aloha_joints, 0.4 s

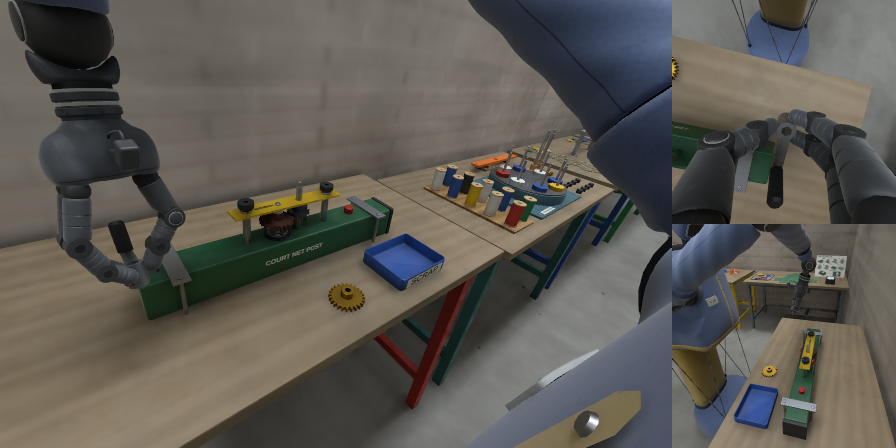R joints 122 7 -106 108 -66 40 93, 550 149 191, -24 -2 -97, -18 98 3, 11, tips 0 -18 176, 15 15 177, -15 17 178. Torso joints 562. Camera 152 163 472, 65 -56 -51, -60 -79 11
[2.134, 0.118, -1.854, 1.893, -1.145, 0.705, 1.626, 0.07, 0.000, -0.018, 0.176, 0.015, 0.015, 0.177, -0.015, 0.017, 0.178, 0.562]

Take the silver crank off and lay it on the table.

[2.007, 0.029, -1.862, 1.835, -1.113, 0.656, 1.666, 0.00, 0.000, 0.008, 0.163, 0.015, -0.005, 0.168, -0.015, -0.005, 0.168, 0.562]
